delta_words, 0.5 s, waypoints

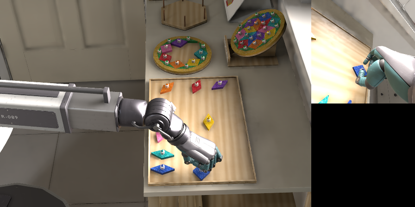R 79 1125 940, 0 100 1, 98 0 -18, 7, tips 18 29 104, 18 66 105, 6 36 86, -9 31 79, -18 32 70. Camera 1154, -3 68 73, 100 4 0

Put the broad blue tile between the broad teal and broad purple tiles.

R left 1 down 3 near 9 tipaway 0 close 1t500500500i500500500m500500500r500500499l500501499
